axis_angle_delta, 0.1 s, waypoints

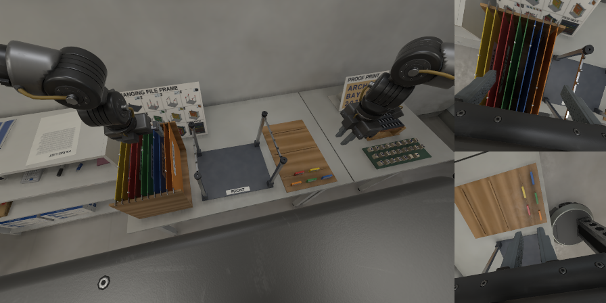R 385 -492 344, 0 0 -100, -100 1 0, 24. L 511 190 381, 34 0 -94, 1 -100 0, 110. Base. Head -12 59. Camera 116 -14 857, 50 -11 -86, -21 -98 0

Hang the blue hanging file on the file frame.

right position: 0.0 0.0 0.0
left position: 0.0 0.0 -1.0; gripper: 7.0
base: 0.0 0.0 0.0
head: -0.9 -0.4
